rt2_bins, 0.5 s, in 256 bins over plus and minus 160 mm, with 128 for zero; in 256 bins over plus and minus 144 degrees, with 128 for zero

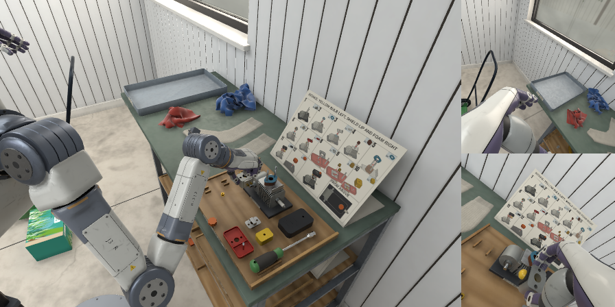R 373 -531 163, 12 -13 -98, 68 -71 18, 39, tips 15 20 124, 24 74 125, 6 74 125, -10 42 56, -22 42 51. L 518 273 437, 25 -72 -64, -91 -41 11, 96, tips 15 12 123, 21 -106 124, 4 -106 125, -13 -107 122, -28 -104 102. Camera -219 -630 739, 75 18 -63, 23 -97 0

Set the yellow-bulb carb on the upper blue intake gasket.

0 170 75 156 128 128 128 190 128 128 128 128 128 128 128 128 128 128 128 128 128 128 128 128 128 128 128 128 128 0 128 128 128 128 128 128 128 128 128 128 128 128 128 128 128
